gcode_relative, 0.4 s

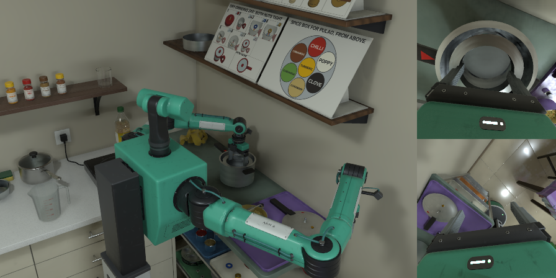R 519 -482 1153, -1 0 -100, -64 -77 1, 110. L 665 281 1004, -1 1 -100, 5 -100 -1, 102. Base. Camera -579 -1161 2109, 53 72 -46, 81 -59 0

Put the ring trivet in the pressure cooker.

T1 G91 G1 X-0.3 Y0.4 Z0.3
T2 G91 G1 X0.1 Y0.4 Z-67.0 A0.0 B0.0 C0.0 S110.0
